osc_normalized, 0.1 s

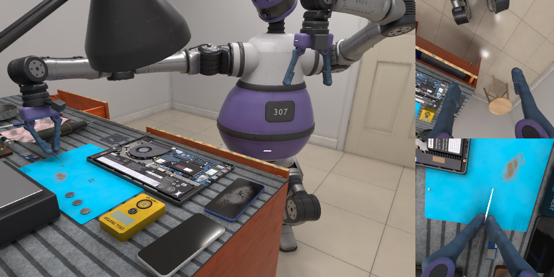R 415 -739 793, 16 14 -98, 65 -76 0, 1. L 443 -45 968, 0 0 -100, 0 100 0, 100. Camera 1191 -418 1126, -92 13 -38, 13 99 1

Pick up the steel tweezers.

[0.011, 0.031, -0.011, 0.015, -0.021, 0.001, 1.00, 0.000, 0.000, 0.000, 0.000, 0.000, 0.000, -1.00]
